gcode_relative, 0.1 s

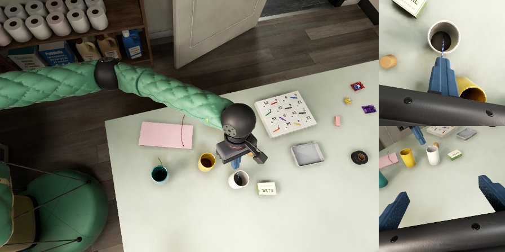R 705 -471 215, 66 61 -44, 71 -69 10, 110. L 911 -167 101, 4 -38 -92, -100 -8 -1, 0. Camera 690 -238 778, 17 34 -93, 94 -34 5

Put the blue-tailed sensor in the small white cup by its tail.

T2 G91 G1 X-0.3 Y-0.4 Z0.0
